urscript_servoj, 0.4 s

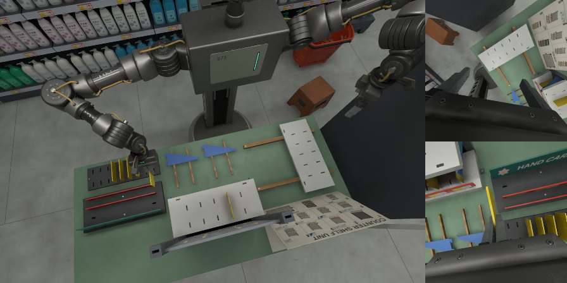R joints 88 84 -102 134 -64 -25 -45, 390 -448 166, 37 1 -93, 0 -100 -1, 3. L joints 158 50 -135 126 -78 38 -161, 381 379 428, 0 0 -100, 71 -70 0, 110. Torso joints 744. Base. Camera 667 -220 1109, -35 8 -93, 23 97 -1
servoj([1.5421, 1.4631, -1.7812, 2.3412, -1.1164, -0.4409, -0.7933]) # right
rq_move(248) # right
servoj([2.7549, 0.8772, -2.3627, 2.2041, -1.3610, 0.6623, -2.8175]) # left
rq_move(0) # left
set_torso([0.744])
set_base([0.000, 0.000, 0.0000])

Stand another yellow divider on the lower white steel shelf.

servoj([1.7614, 1.2060, -1.7636, 2.2964, -1.3208, -0.2817, -0.5089]) # right
rq_move(255) # right
servoj([2.7553, 0.8798, -2.3633, 2.2054, -1.3612, 0.6614, -2.8178]) # left
set_base([0.000, 0.000, 0.0002])
